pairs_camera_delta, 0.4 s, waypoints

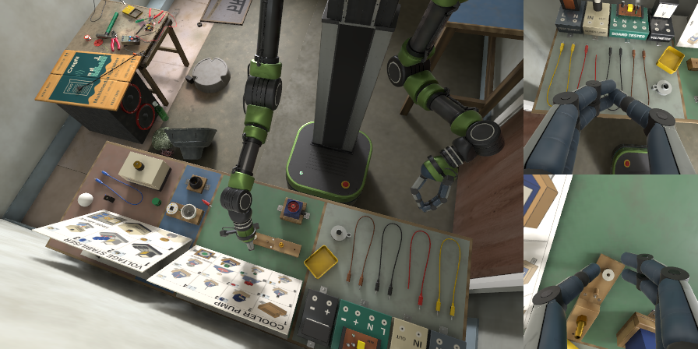R -47 225 1076, 6 38 92, -25 -89 39, 25, tips 0 -22 145, 12 21 147, -12 21 146. L 480 91 867, -14 90 41, -94 -25 23, 0, tips 0 6 143, 12 -2 146, -12 -3 146. Base. Camera 1912, -12 -39 -91

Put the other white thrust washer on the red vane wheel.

R: position x=+15 y=+7 z=+12 rotation rx=+0.0 ry=-0.1 rz=-0.1 grip=+1 thumb thumb_x=+0 thumb_y=+0 thumb_z=+0 index index_x=+0 index_y=-1 index_z=+1 middle middle_x=+0 middle_y=+0 middle_z=-1 | L: position x=+0 y=+0 z=+0 thumb thumb_x=+0 thumb_y=+0 thumb_z=+0 index index_x=+0 index_y=+1 index_z=+0 middle middle_x=+0 middle_y=+0 middle_z=-1 | base forward=+0 left=+0 turn_left=+0.0
